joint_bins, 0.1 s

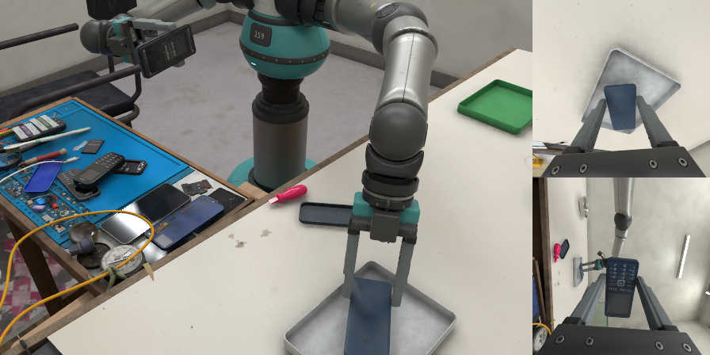R joints 55 39 -49 104 -32 44 -158, 391 61 267, -8 98 16, 3 -15 99, 55. L joints -67 126 39 39 122 -64 4, 497 567 79, 27 15 -95, -46 89 1, 55. Torso joints 26. Camera 912 733 606, -60 -52 -61, -65 76 0

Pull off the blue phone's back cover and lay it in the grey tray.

128 128 128 128 128 128 128 145 127 129 126 126 131 128 127 144 128
